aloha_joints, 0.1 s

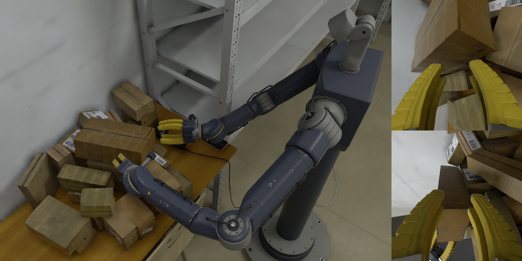R joints 39 -10 -67 83 -21 -62 6, 649 283 236, 91 41 -10, -18 17 -97, 47. L joints 45 73 -45 87 122 -50 90, 668 522 284, 67 -46 -59, -68 -6 -73, 47. Camera 44 1141 1445, 30 -58 -76, -89 -45 0
[0.780, 1.267, -0.791, 1.513, 2.125, -0.877, 1.566, 0.42, 0.675, -0.174, -1.176, 1.441, -0.367, -1.082, 0.102, 0.42]

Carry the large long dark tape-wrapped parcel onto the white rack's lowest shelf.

[0.793, 1.270, -0.808, 1.530, 2.099, -0.903, 1.595, 0.42, 0.700, -0.202, -1.149, 1.374, -0.370, -1.076, 0.108, 0.42]
